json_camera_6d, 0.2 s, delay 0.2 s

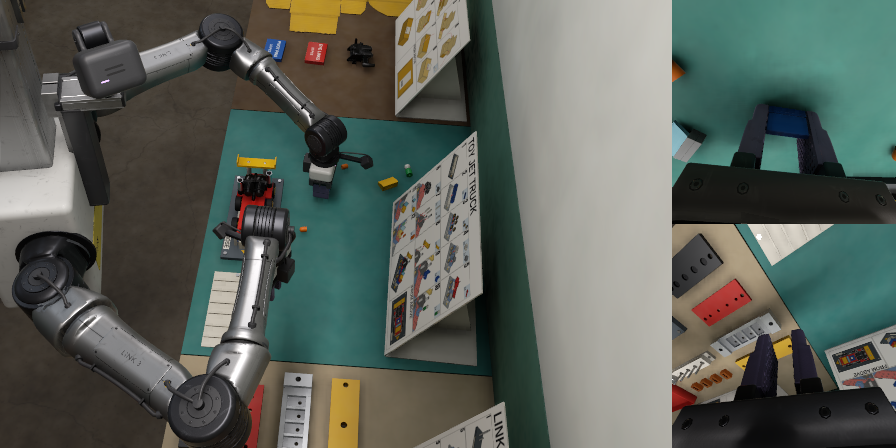R -126 115 1402, -5 63 77, 39 -70 60, 18. L -32 -90 1851, -5 63 77, -19 75 -63, 32. Base. Camera 2194, 5 -63 -78
{"right": {"position": [-0.126, 0.115, 1.402], "rotation": [-0.919, -0.334, 0.210, 0.391, -0.701, 0.596], "gripper": 0.018}, "left": {"position": [-0.032, -0.090, 1.851], "rotation": [0.980, 0.182, -0.081, -0.192, 0.754, -0.628], "gripper": 0.032}, "base": [0.000, 0.000, 0.000]}

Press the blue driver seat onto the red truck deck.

{"right": {"position": [-0.125, 0.115, 1.402], "rotation": [-0.919, -0.334, 0.210, 0.391, -0.701, 0.596], "gripper": 0.018}, "left": {"position": [-0.044, -0.122, 1.793], "rotation": [0.999, 0.014, 0.052, 0.023, 0.776, -0.631], "gripper": 0.020}, "base": [0.000, 0.000, 0.000]}
